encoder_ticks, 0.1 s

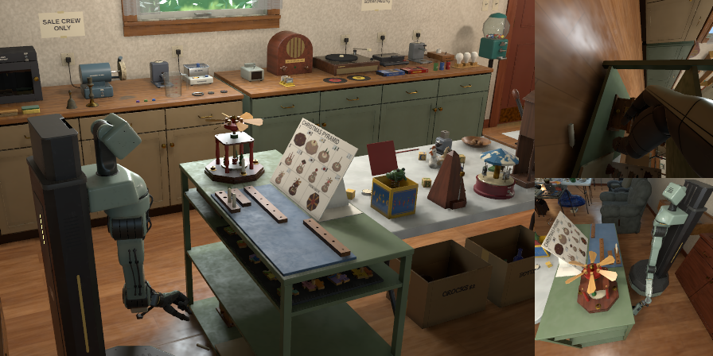R joints -70 17 45 -71 -54 41, 432 410 172, 61 -46 -64, 60 80 0, 16, tips 19 32 149, 20 81 150, 8 52 90, -13 48 80. Torso joints 193. Base. Camera -416 -1707 1772, 47 79 -38, 86 -51 1
1250,2238,2560,1243,1438,2513,16,19,32,149,20,81,150,8,52,90,-13,48,80,193,0,0,2048

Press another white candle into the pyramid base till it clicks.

1250,2230,2586,1255,1432,2494,16,19,32,149,19,82,150,8,52,89,-13,48,80,168,0,0,2048
